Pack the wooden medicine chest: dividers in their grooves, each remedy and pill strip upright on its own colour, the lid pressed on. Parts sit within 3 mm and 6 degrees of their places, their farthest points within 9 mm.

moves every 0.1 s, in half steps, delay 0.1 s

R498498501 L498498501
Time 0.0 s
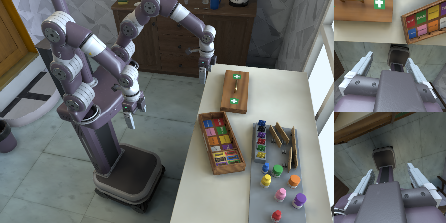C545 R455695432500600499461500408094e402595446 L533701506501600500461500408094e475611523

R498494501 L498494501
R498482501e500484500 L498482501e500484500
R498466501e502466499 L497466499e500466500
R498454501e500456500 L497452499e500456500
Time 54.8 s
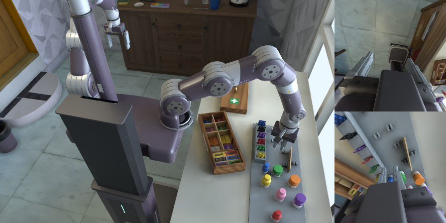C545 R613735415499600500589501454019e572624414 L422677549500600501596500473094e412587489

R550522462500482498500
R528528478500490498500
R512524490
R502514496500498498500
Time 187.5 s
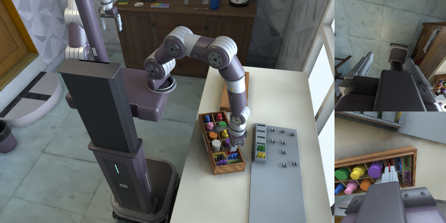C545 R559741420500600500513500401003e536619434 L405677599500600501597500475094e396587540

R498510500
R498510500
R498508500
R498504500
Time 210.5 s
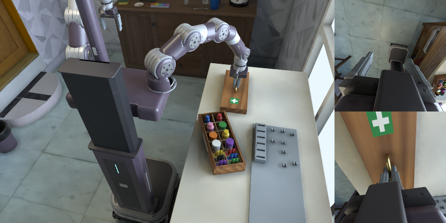C545 R585746538500600500597500476010e544640510 L405677599500600501597500475094e396587540

R500454496
R500434484500498500500
R498422466500496500500
R501426438500494500500
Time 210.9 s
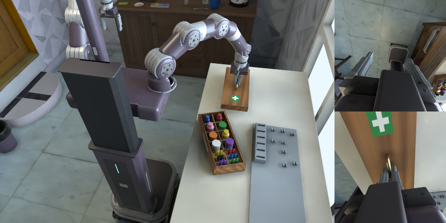C545 R585736535500600500598500478010e543628507 L405677600500600501597500475094e396587540

R505436414500490500500
R505454398500488500500
R507468390498488500500
R505480388498488500500
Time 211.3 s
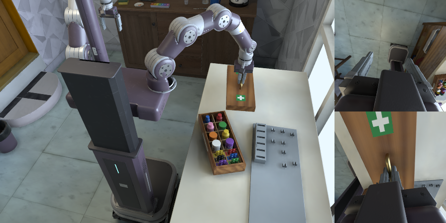C545 R586725516500600501599500486010e543616494 L405677599500600501597500475094e396587540

R505486388498488500500
R505490388498488500500
R505490388500488500500
R505492388500488500500
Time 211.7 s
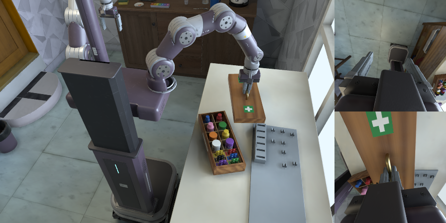C545 R588723492500600500600500496010e544612480 L405677599500600501597500475094e396587540

R507492386498488500500
R507492386498488500500
R505492390500488498500
R505492396500490498500
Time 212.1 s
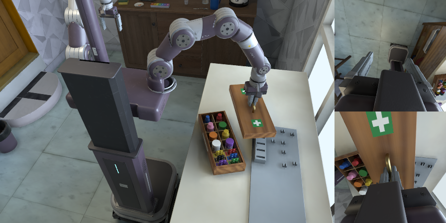C545 R590722468500600500600500506010e544611466 L405677599500600501597500475094e396587540

R505492406498490500500
R503494428498492500500
R502494448498496498500
R500496472
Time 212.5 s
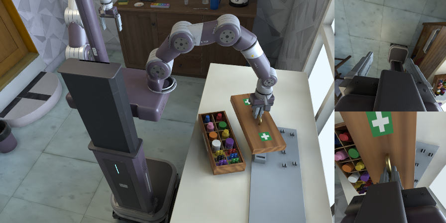C545 R591721450500600500599500513010e544612457 L405677599500600501597500475094e396587540

R498500492
R498500498500498500500
hold
hold
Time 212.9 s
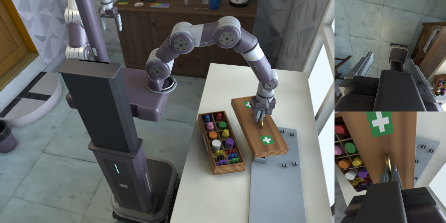C545 R591722448501600500599500514010e545613456 L405677599500600501597500475094e396587540

hold
R478494496
R454492494
R432490491
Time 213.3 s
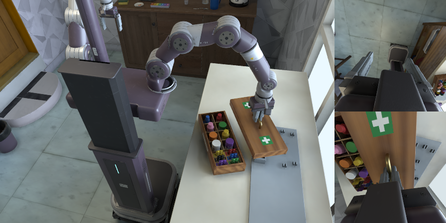C545 R587721448501600500599499514010e542610456 L405677599500600501597500475094e396587540

R416488489
R404488487
R398490485500502502500
R396494485
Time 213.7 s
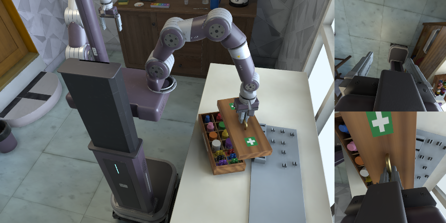C545 R567720445501600500599499513010e533602454 L404677599500600501597500475094e396587540

R400502487
R416518489
R438534491
R466538496
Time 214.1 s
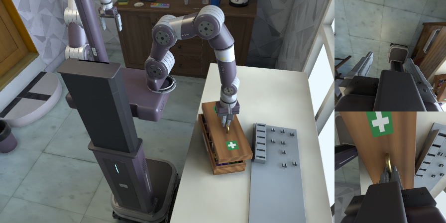C545 R550724443501600500599499513010e528601450 L404677599500600501597500475094e396587540

R488534498
R498518498
hold
hold
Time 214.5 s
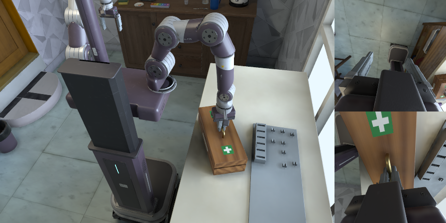C545 R548730442500600500599500513010e530605449 L405677599500600501597500475094e396587540

hold
R498496500
R498502500
R498506500
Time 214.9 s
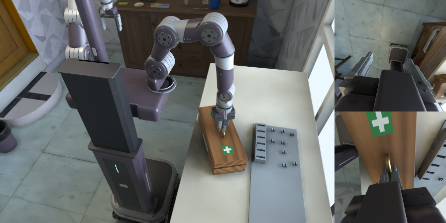C545 R548730442500600500599500513010e531606449 L404677599500600501597500475094e396587540

R498508500
R498508500
R498506498
R498506498
